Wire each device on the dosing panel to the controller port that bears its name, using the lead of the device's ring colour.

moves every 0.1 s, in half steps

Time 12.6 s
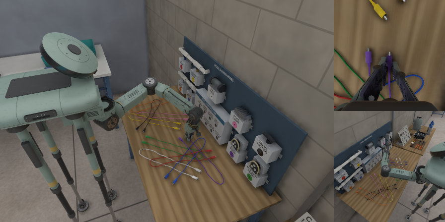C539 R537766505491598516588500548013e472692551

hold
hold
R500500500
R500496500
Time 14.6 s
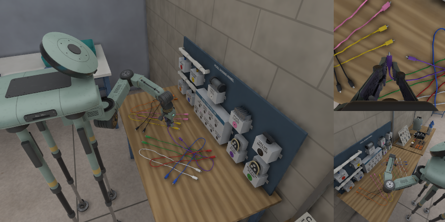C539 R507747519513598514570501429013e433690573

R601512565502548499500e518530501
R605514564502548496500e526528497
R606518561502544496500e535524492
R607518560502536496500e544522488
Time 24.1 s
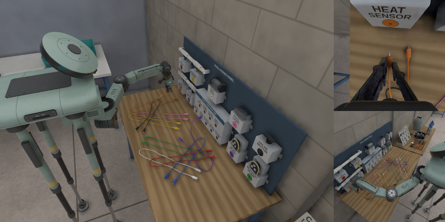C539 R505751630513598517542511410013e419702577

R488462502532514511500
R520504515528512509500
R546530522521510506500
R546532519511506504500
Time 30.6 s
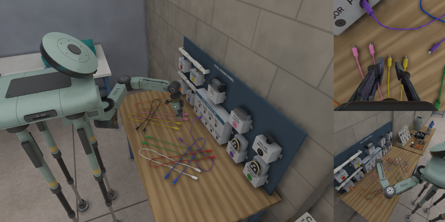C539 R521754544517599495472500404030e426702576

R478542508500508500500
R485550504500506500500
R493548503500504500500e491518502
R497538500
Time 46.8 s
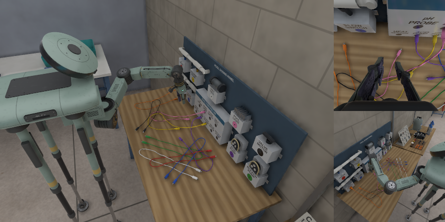C539 R526731567518598507537500407030e427687574

R463532614500498503500e460524511
R468530613e471522508
R470534616501496502500e482524507
R479536614e497526505
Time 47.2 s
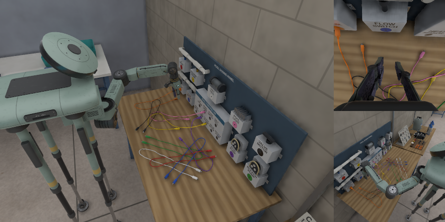C539 R519738591517598507539500408030e420692576

R488540615500496500500e510522502
R497542608
R505544599501498502500
R511540574
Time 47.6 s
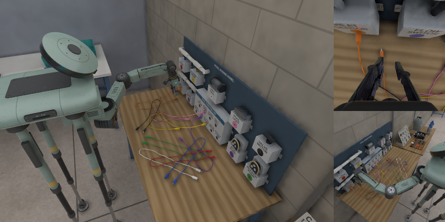C539 R518747614516599506540499408030e425697576

R514532546
R509522521
R507508505
hold
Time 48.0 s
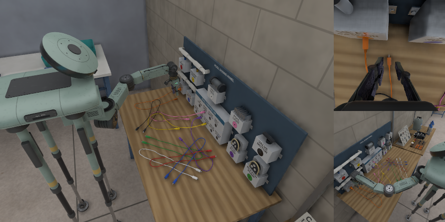C539 R519752621516599507540500408030e430700575

hold
hold
R492512496500498500500
R484528493500494500500
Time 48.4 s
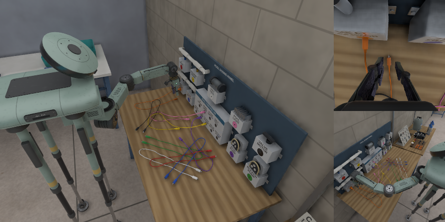C539 R519752620516598507540500409030e429701575

R483544495e479516506
R489550496500496500500e483518504
R495546497
R499538498
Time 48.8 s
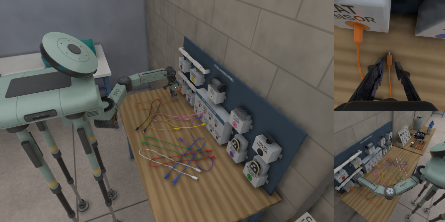C539 R516762619515598508544501410030e425705576

R500526500
R500516500500500500470
R500508500
hold
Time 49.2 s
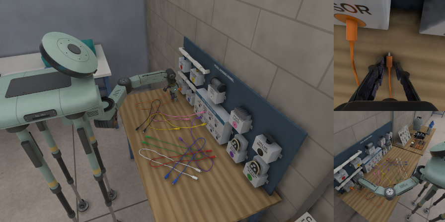C539 R516766619515598508544501410025e425707576

hold
hold
hold
hold
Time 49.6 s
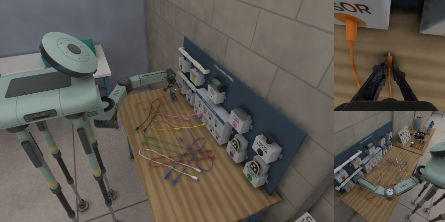C539 R516766619515599508544501410013e425707576

hold
hold
R500500500
R500496500
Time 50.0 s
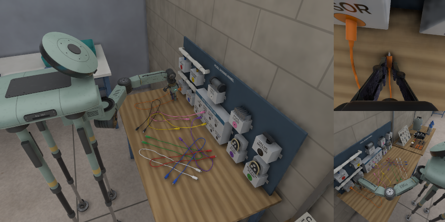C539 R516766619515599508544500410013e425707576

R495480497
R488460492
R481434474e471462503
R478416451499502498500e458452503
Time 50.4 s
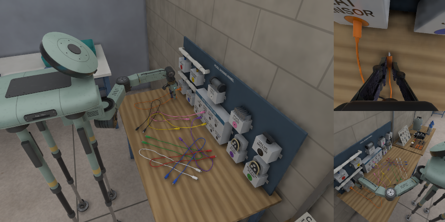C539 R514758617516598508544501410013e421703577

R490426418499506498500e460460501
R506450393499506498500e474476500
R522476380500506500500e493482498
R529490379500506500500e509490498
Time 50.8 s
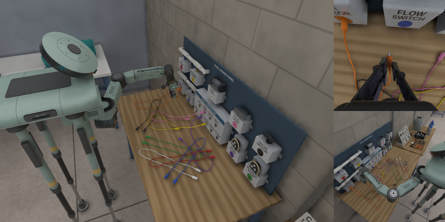C539 R515747597517598508540501409013e415696577

R537500377499506498500e522496498
R544508380499506498500e536498497
R551516385499506498500e552500494
R558520394e562502491
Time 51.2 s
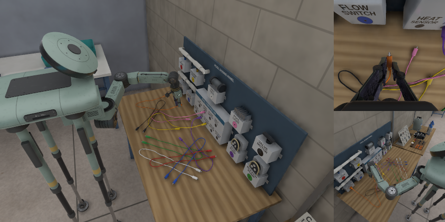C539 R523748572518598508537501407013e422696576

R566526419499504498500e570506488
R567530443
R554524472
R535516492
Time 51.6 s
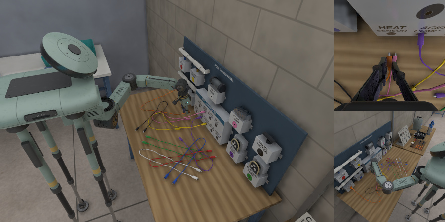C539 R536754559519598507535500406013e436697573

R515506503
R504502502502500499500
hold
hold
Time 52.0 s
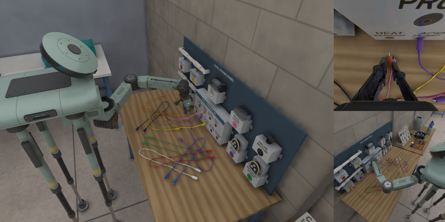C539 R538755559519598508535500406013e438698573

hold
hold
R519500508
R537500514
R538502513
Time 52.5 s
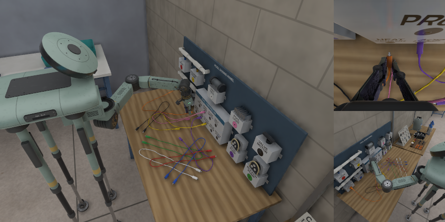C539 R542755561519598507535500406013e441699571

R529500510
R522498508
R518498506
R517500505
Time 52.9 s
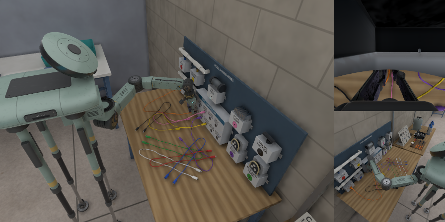C539 R547754562519598507535500406013e446699570

R518500506
R519500508e515494493
R521502506
R518502506
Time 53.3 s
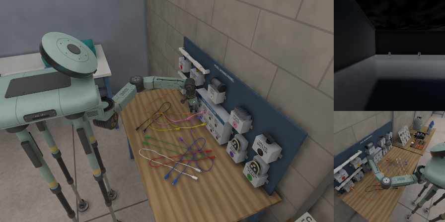C539 R549754563518598507535500406013e448699569

hold
hold
hold
hold
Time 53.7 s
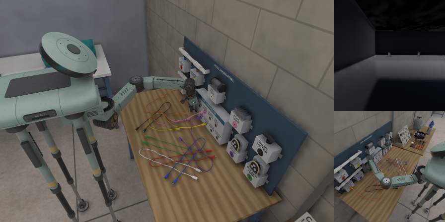C539 R549754563519598507535500406013e448699569

R505502503
R497502500
R496502498
hold
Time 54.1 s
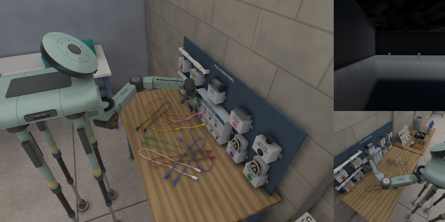C539 R549754563520598508535501406013e447699569

R497500500
hold
R497500500498500501517
hold
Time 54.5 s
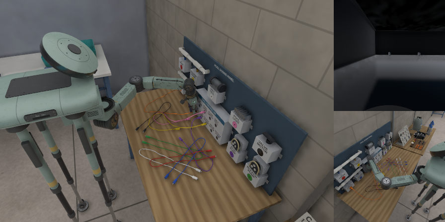C539 R549755563519598507535500406017e447699569

hold
hold
hold
hold
R497496500
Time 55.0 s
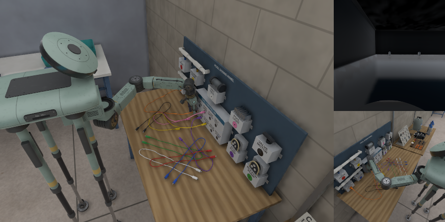C539 R548755563519598507535500406030e447699569

R485480494
R468456489
R449428482e458458511
R434410476500502500500e443450512
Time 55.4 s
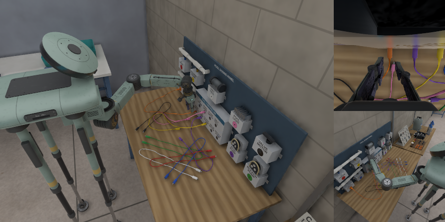C539 R542746561519598507535500406030e442695571

R425404473500514500500e439448510
R418410471498530501500
R413434472500552503500
R407460474500572503500
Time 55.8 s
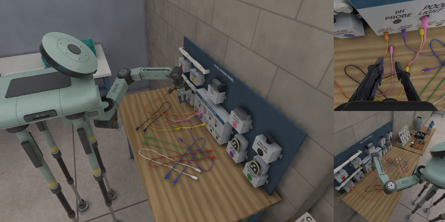C539 R525728555521598504515501401030e427687574

R406480478498584504500e423526516
R402492484498588504500e425528512
R397500490500590503500
R393506498500588503500
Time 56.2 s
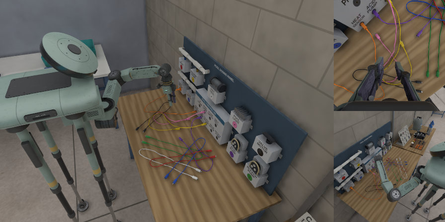C539 R505725551518598492455501411030e410693576

R391514505500588503500e416524498
R389520512500588503500e406496488
R383526517501586504500e397484480
R381530521501586504500e397488475
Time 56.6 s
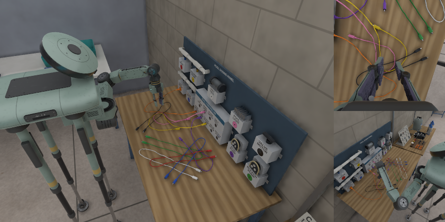C539 R482729553509598484411501454030e390696574

R382534526500586503500e400488468
R382536528500586503500e398478459
R383538527501584502500e404468451
R395536526501574502500e417472451
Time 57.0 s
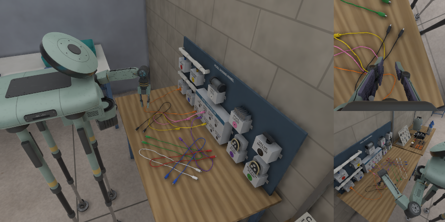C539 R457736559498599483401500513030e370692566

R417528521500554503500e433480459
R446516515498530501500e459490471
R475506507500514500500
hold
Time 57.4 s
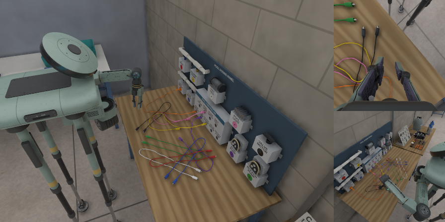C539 R445740562494598484408501539030e359689559

R500500500501500502500
hold
hold
hold
B500496500
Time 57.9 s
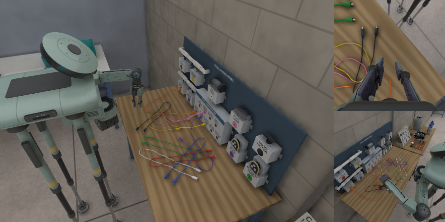C539 R445740562493599484408500539030e360689560

B500489500
B501481500
B501473500
B502467501
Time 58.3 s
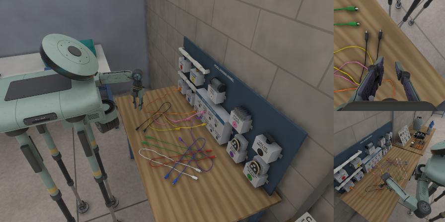C539 R447740556493598484408500539030e362689553

B502463501
B502461500
B502461500
B502461500
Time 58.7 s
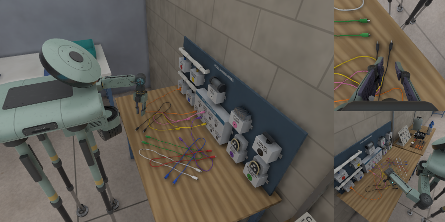C539 R454740541493599484408500539030e369689538

B502464500
B501469500
B501475501
B501483501
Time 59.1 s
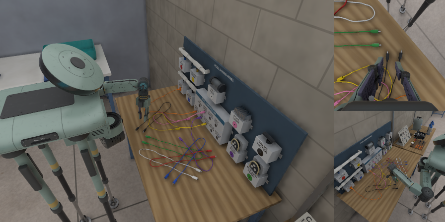C539 R459740528493599484408500539030e374689526

B501491500
hold
hold
hold
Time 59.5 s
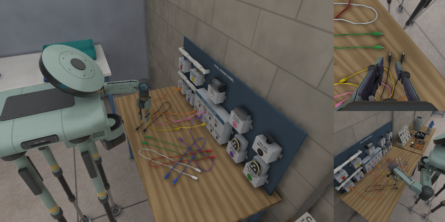C539 R460740526493599484408500539030e375689524

hold
hold
R500512500500502500500
R500528500
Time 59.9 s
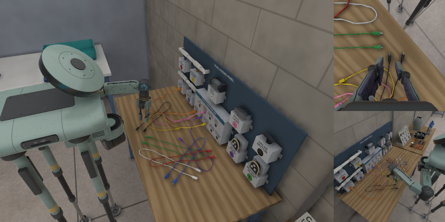C539 R460742526493599484408500539030e375690524

R501542502500506500500
R501548502500508500500e499526506
R501542502e497518503
R500526500500504500500
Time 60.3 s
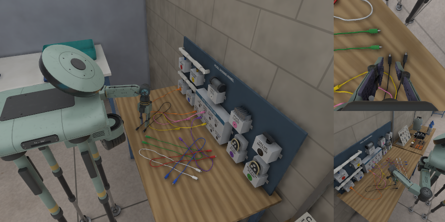C539 R460751527492598484410500543030e375694525

R498512501
hold
R500500500
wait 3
R500498500
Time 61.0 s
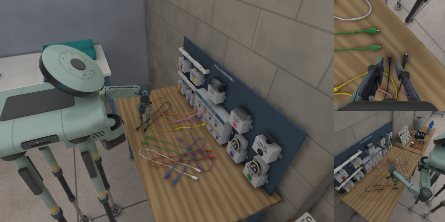C539 R460752527492598485410500544030e375695525

hold
hold
hold
R503514507
R507530515500502500500
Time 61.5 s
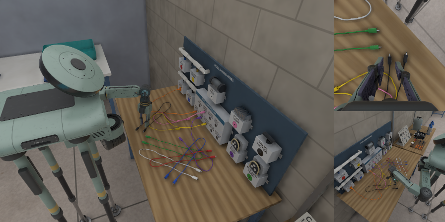C539 R460752527492598485410500544030e375696525

R508544514
R505548509500502500500e505522506
R503546503e500518503
R501538502
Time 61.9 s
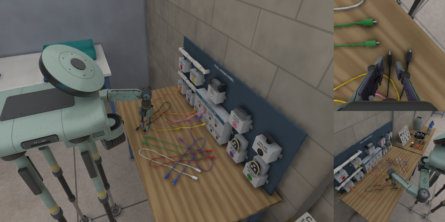C539 R461762529492598484411500545030e377700527

R500526500
R500514500500500500470
R499506498
R500502500
